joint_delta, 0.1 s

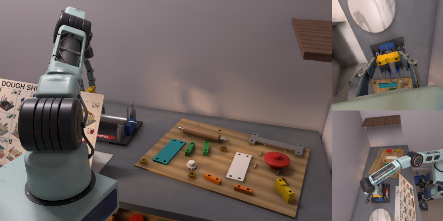R joints -32 68 23 34 -28 85 -57, 582 395 984, 3 -13 -99, 98 22 0, 75. Torso joints 407. Base. Camera -392 -474 1509, 80 41 -44, 47 -88 2

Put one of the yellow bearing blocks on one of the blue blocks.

R501503499510499487503491 B500500500
